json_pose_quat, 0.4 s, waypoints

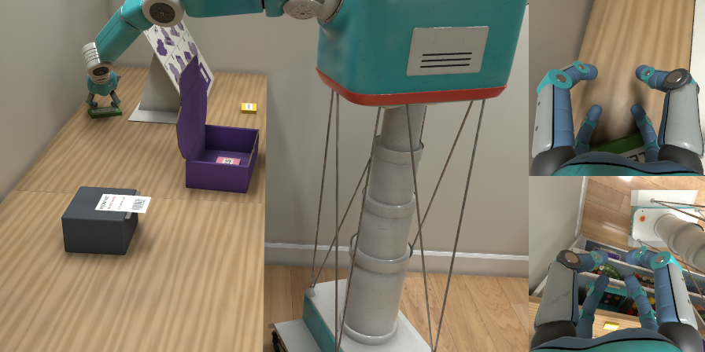R 361 -135 957, -1 -1 -100, -71 70 0, 32, tips 0 -23 123, 22 0 123, 0 22 123, -22 0 123. L 500 682 831, 71 -11 -70, 38 -78 50, 59, tips 0 36 123, 37 0 123, 0 -37 124, -34 0 123. Base. Camera -1226 811 1433, 84 -31 -45, -32 -95 6
{"right": {"position": [0.361, -0.135, 0.957], "rotation": [0.006, 0.385, -0.923, 0.002], "gripper": 0.032, "thumb": [0.000, -0.023, 0.123], "index": [0.022, 0.000, 0.123], "middle": [0.000, 0.022, 0.123], "ring": [-0.022, 0.000, 0.123]}, "left": {"position": [0.500, 0.682, 0.831], "rotation": [0.175, 0.876, 0.285, 0.347], "gripper": 0.059, "thumb": [0.000, 0.036, 0.123], "index": [0.037, 0.000, 0.123], "middle": [0.000, -0.037, 0.124], "ring": [-0.034, 0.000, 0.123]}, "base": [0.000, 0.000, 0.000]}

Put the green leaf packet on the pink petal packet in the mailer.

{"right": {"gripper": 0.031, "thumb": [0.000, -0.023, 0.122]}, "left": {"position": [0.453, 0.695, 0.828], "rotation": [0.163, 0.886, 0.283, 0.329], "middle": [0.000, -0.036, 0.123], "ring": [-0.039, 0.000, 0.123]}}
